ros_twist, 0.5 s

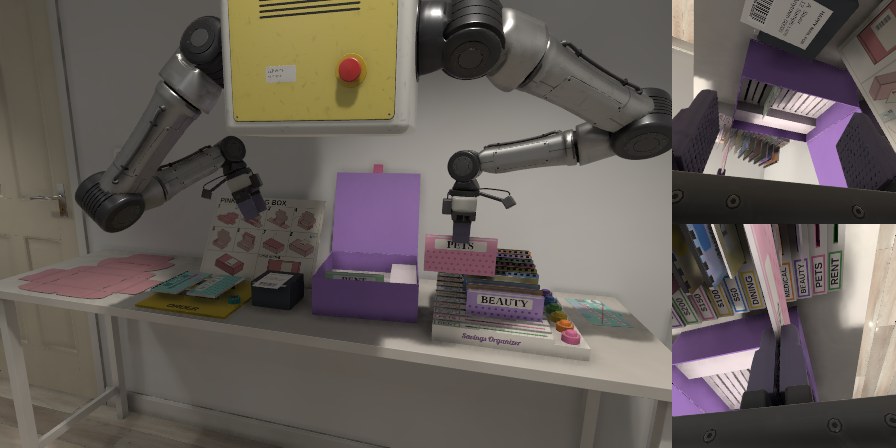R 294 -253 1033, 0 1 -100, -100 -1 0, 1. L 290 291 1073, 9 -38 -92, 97 24 0, 94. Base. Camera -679 -203 1253, 95 26 -20, 26 -96 0

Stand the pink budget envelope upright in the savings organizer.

right_twist: {linear: {x: -0.091, y: -0.182, z: -0.065}, angular: {x: -0.01, y: 0.00, z: -0.04}}
right_gripper: {position: 0.000}
left_twist: {linear: {x: 0.000, y: 0.000, z: 0.000}, angular: {x: 0.00, y: 0.00, z: 0.00}}
left_gripper: {position: 0.094}
cmd_vel: {linear: {x: 0.000, y: 0.000}, angular: {z: 0.000}}
